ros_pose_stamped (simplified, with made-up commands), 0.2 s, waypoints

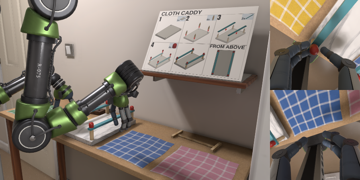R 328 -249 147, 12 6 -99, -28 -95 -9, 34, tips 0 -26 146, 12 25 147, -12 25 147. L 351 110 102, 8 1 -100, 52 -86 4, 24, tips 0 21 145, 12 -20 147, -12 -20 146. Base. Camera -332 -792 501, 79 56 -24, 58 -81 1
right_pose: {position: {x: 0.3276, y: -0.2491, z: 0.1470}, orientation: {x: -0.987, y: 0.146, z: -0.054, w: 0.038}}
right_gripper: {position: 0.0342}
right_thumb: {thumb_x: 0.0000, thumb_y: -0.0262, thumb_z: 0.1456}
right_index: {index_x: 0.0115, index_y: 0.0252, index_z: 0.1467}
right_middle: {middle_x: -0.0115, middle_y: 0.0252, middle_z: 0.1467}
left_pose: {position: {x: 0.3514, y: 0.1104, z: 0.1022}, orientation: {x: 0.963, y: 0.268, z: 0.038, w: 0.008}}
left_gripper: {position: 0.0244}
left_thumb: {thumb_x: 0.0000, thumb_y: 0.0214, thumb_z: 0.1451}
left_index: {index_x: 0.0115, index_y: -0.0203, index_z: 0.1466}
left_middle: {middle_x: -0.0115, middle_y: -0.0200, middle_z: 0.1464}
base: {forward: 0.0000, left: 0.0000, turn_left: 0.000}

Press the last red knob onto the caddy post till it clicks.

right_pose: {position: {x: 0.3276, y: -0.2490, z: 0.1470}, orientation: {x: -0.987, y: 0.146, z: -0.053, w: 0.039}}
right_gripper: {position: 0.0343}
right_thumb: {thumb_x: 0.0000, thumb_y: -0.0263, thumb_z: 0.1457}
right_index: {index_x: 0.0115, index_y: 0.0251, index_z: 0.1467}
right_middle: {middle_x: -0.0115, middle_y: 0.0251, middle_z: 0.1468}
left_pose: {position: {x: 0.3511, y: 0.1112, z: 0.1099}, orientation: {x: 0.963, y: 0.268, z: 0.026, w: 0.003}}
left_gripper: {position: 0.0248}
left_thumb: {thumb_x: 0.0000, thumb_y: 0.0207, thumb_z: 0.1452}
left_index: {index_x: 0.0115, index_y: -0.0195, index_z: 0.1465}
left_middle: {middle_x: -0.0115, middle_y: -0.0198, middle_z: 0.1463}
